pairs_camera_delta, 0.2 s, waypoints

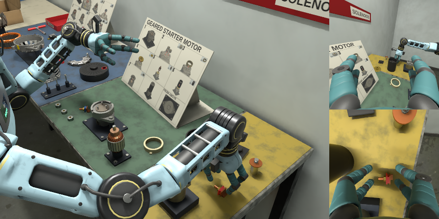R 166 197 833, 10 74 66, 72 41 -56, 48, tips 19 -32 131, 19 32 131, -19 32 131, -19 -32 131. L -134 -193 978, 87 35 -36, -49 44 -75, 112, tips 19 66 131, 19 -66 131, -19 -66 131, -19 66 131. Base. Camera 1533, 0 -81 -58

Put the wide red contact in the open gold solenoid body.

R: position x=+0 y=+10 z=+7 rotation rx=-0.6 ry=+0.0 rz=+0.1 grip=+1 thumb thumb_x=+0 thumb_y=+0 thumb_z=+0 index index_x=+0 index_y=+0 index_z=+0 middle middle_x=+0 middle_y=+0 middle_z=+0 ring ring_x=+0 ring_y=+0 ring_z=+0 | L: position x=+0 y=+0 z=+0 rotation rx=+0.0 ry=+0.0 rz=+0.0
